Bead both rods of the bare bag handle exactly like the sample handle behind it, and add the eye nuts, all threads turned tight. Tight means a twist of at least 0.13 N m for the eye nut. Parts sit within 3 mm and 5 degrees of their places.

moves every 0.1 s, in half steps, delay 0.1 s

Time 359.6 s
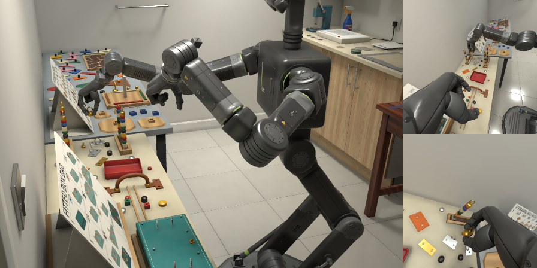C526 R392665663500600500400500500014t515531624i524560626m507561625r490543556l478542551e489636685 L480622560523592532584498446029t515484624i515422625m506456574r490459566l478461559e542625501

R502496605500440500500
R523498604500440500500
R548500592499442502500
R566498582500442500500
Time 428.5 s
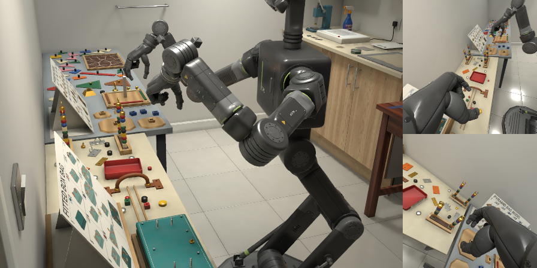C526 R437643702500600500405500468043t515518625i524576625m506576625r490540566l478539560e502657705 L480622560523592532584498446029t515484624i515422625m506456574r490459566l478461559e541625501

hold
hold
hold
R502500501
hold
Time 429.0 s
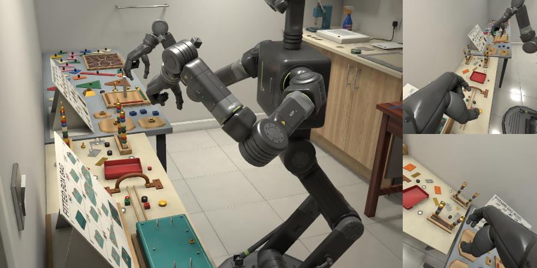C526 R437643702500600500405500468043t515518625i524576625m506576625r490540566l478539560e502657705 L480622560523592532584498446029t515484624i515422625m506456574r490459566l478461559e541625501

hold
hold
R503498499
hold
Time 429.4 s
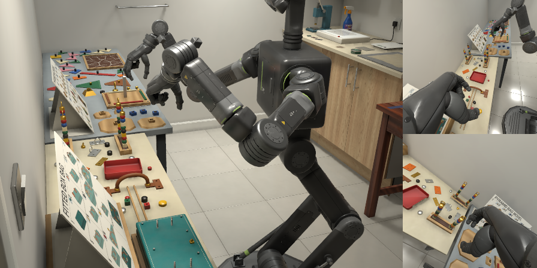C526 R437643702500600500405500468043t515518625i524576625m506576625r490540566l478539560e502657705 L480622560523592532584498446029t515484624i515422625m506456574r490459566l478461559e541625501

hold
hold
hold
hold
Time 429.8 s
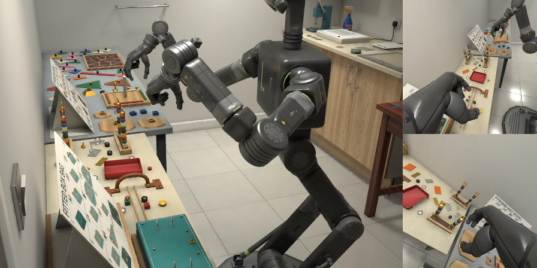C526 R437643702500600500405500468043t515518625i524576625m506576625r490540566l478539560e502657705 L480622560523592532584498446029t515484624i515422625m506456574r490459566l478461559e541625501

done
